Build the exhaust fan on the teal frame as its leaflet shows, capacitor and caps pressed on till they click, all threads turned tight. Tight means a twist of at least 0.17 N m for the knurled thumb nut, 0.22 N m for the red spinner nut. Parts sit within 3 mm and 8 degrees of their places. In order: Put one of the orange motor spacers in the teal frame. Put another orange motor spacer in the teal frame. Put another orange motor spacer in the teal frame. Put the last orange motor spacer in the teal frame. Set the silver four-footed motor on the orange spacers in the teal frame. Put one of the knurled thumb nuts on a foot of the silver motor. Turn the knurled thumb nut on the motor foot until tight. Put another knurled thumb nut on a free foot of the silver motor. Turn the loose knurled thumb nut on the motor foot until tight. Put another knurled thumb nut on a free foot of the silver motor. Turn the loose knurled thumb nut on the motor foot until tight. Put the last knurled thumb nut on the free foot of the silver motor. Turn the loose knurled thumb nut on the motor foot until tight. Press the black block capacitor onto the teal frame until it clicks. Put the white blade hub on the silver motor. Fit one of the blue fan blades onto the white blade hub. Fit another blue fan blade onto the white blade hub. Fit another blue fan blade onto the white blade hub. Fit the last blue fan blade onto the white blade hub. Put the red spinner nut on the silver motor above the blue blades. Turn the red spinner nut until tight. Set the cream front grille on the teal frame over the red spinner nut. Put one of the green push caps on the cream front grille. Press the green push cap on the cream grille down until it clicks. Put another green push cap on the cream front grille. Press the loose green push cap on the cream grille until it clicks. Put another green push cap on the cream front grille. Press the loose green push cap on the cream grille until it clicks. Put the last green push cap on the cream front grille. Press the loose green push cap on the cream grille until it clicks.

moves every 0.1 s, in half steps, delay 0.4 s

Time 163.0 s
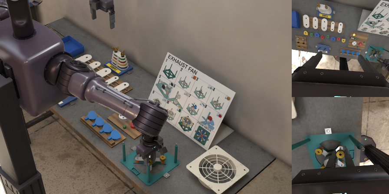C540 R497847550499600500425499433023e496727494 L446747672500600500573500431110e371668664

hold
hold
hold
R498498502
R495498503
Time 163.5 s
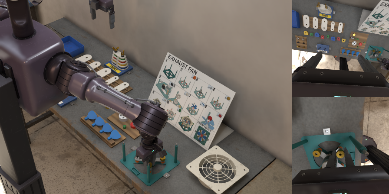C540 R497850550500600500426500433023e496729495 L446747672500600500573500431110e371668664

hold
hold
R498498500
hold
R498500500
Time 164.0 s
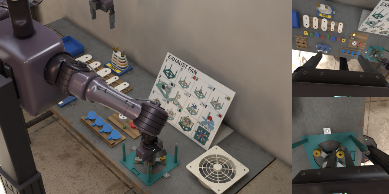C540 R497850551500600500426500433023e496729496 L446747672500600500573500431110e371668664

R498504500
R496508499
R496508499
R496504499
R496500499
hold
R498498498
hold
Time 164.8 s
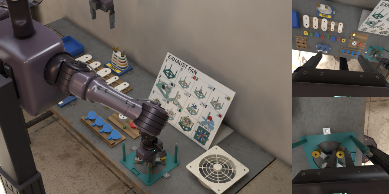C540 R497852551500600500426500433023e497730497 L446747672500600500573500431110e371668664

R500498500
R499498504
R497498504
R496498501
R494498501
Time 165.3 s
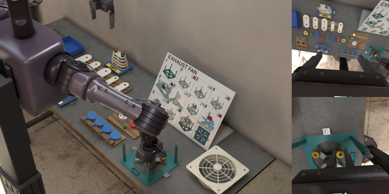C540 R497852550500600500426500433023e497730496 L446747672500600500573500431110e371668664

R496500499
hold
R498502500
R498504500
R498504500
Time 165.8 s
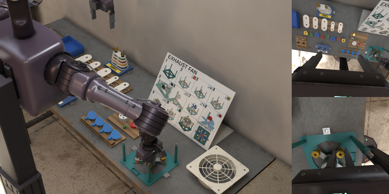C540 R497852551500600500426500433023e497730497 L446747672500600500573500431110e371668664

R498504500
R498502500
hold
hold
R498500500500504498500
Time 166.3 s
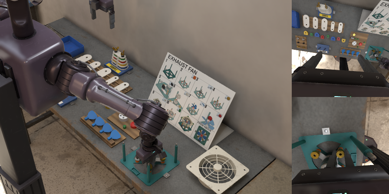C540 R497854551499600500426500433022e497730497 L446747672500600500573500431110e371668664

R498500500500512498500
R498500500500546500500
R498500500500584500500
R498500500500602500500
R498500500500604500500e503502507
R498500500500604500500
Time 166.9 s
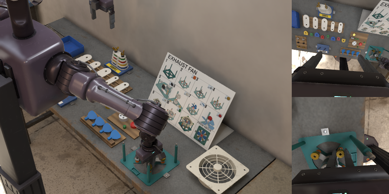C540 R497854551500600500420500440022e497731497 L446747672500600500573500431110e371668664

R498500500500604500500
R498500500500604500500
R498500500500598500510
R496498499500564500509
R496498499500520500500
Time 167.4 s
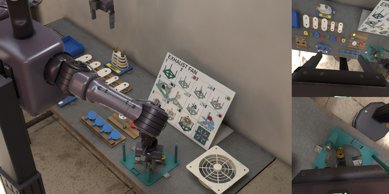C540 R497854551500600500405500530022e497731497 L446747672500600500573500431110e371668664

R496496499500462500500
R496496499500414500500
R498498500500396500500
R498500500500392500500e506498511
R498498500500392500500
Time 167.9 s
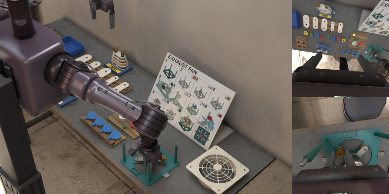C540 R497854551500600500433500574032e496732496 L446747672500600500573500431110e371668663

R498498502500392498500
R496498499500390498500
R496498499500398500489
R498498500500434500500
R498498500500480500500
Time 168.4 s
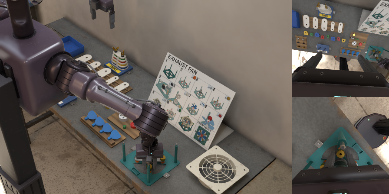C540 R497854551500600500401500484031e497731497 L446747672500600500573500431110e371667664

R498498500500538500500
R498498500500584500500
R498498500500606500500e503502507
R498498500500610500500
R498498500498608500497
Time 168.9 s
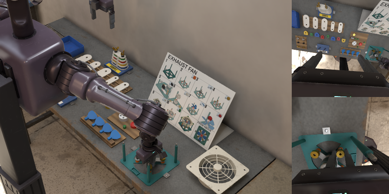C540 R497854551500600500424500434023e497731497 L446747672500600500573500431110e371667664

R498498500498608500500
R498498500500610500500
R498498500500602500508
R498498500500566500500
R498498500500520498500
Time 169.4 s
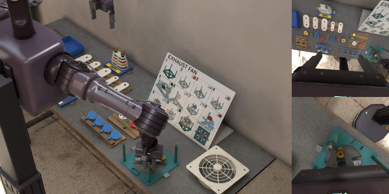C540 R497854551500600500404500528023e497731497 L446747672500600500573500431110e371668663

R498498500500462498500
R498498500500414500500
R496498499500396500500e507494509
R496498499500392500500
R498498502500390500500
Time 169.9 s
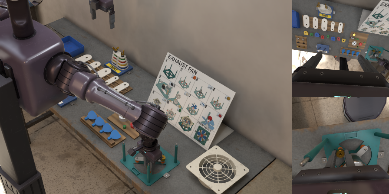C540 R497854551500600500433500574030e496732496 L446747672500600500573500431110e371668663

R496500499500392500500
R496498499500392500500
R498498500500398500490
R498498500500432498500
R498498500500480498500
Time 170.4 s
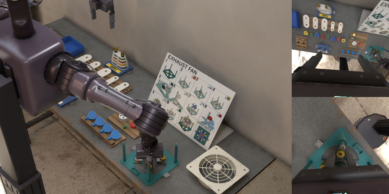C540 R497854551500600500401500484031e497731497 L446747672500600500573500431110e371668664

R496498499500538500500
R498498502500586500500
R498498500500606500497
R498498500500608500500e503500505
R498498500500608500500
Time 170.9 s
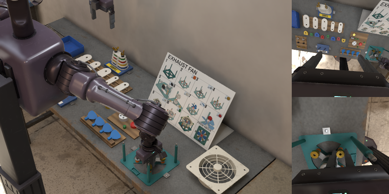C540 R497854550500600500425500434023e497730497 L446747672500600500573500431110e371668664

R498498500500610500500
R498498500500610500500
R498498500500602500508
R498498500500566500500
R498498500500520500500
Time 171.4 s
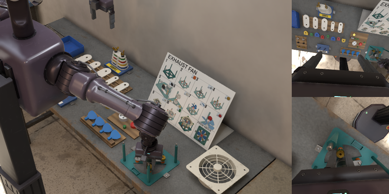C540 R497854550500600500404500527023e497731497 L446747672500600500573500431110e371668663

R498498500500462500500
R498498500500416500500
R496498499500394500500
R496498501500390500500e507496509
R498498502500392500500
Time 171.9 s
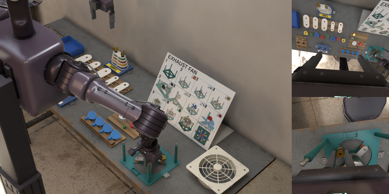C540 R497854551500600500433500574030e496732496 L446747672500600500573500431110e371668663

R498498502500392500500
R496500497500392500500
R496498499500398498490
R498498500500432498500
R498498500500478500500
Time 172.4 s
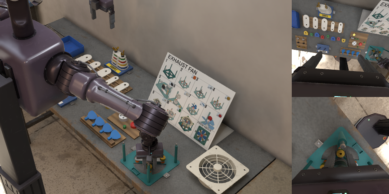C540 R497854551500600500401500484031e497731497 L446747672500600500573500431110e371668663

R498498500500538500500
R496498499500586500500
R498498500500606500500e503498505
R498498500500610500497
R498498500500610500500
